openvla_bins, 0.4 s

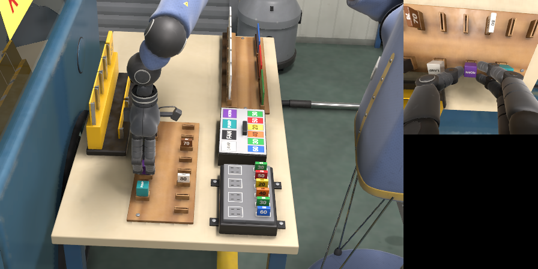R -138 66 1619, -4 81 59, -3 59 -81, 26, tips 0 -26 177, 15 23 178, -15 23 178. Camera 1067, 3 -81 -59

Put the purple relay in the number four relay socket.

128 128 128 128 128 128 11 128 156 114 128 107 119 128 107 118
